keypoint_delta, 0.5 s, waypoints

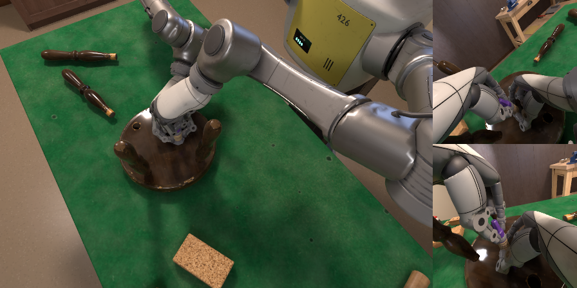R -68 599 329, 31 64 -70, -91 0 -41, 7, tips 17 35 121, 19 68 124, 7 48 68, -11 46 60. L -69 546 333, 0 100 0, 91 0 41, 4, tips 17 -38 134, 17 -67 135, 7 -49 68, -11 -47 60. Camera 640, 3 88 47, 100 -4 0

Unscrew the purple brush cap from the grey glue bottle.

R499511499494500498507500504t503532486i506468479m500500500r500500500 L499501499497499498505499502t506456476i510544475m500500500r500500500
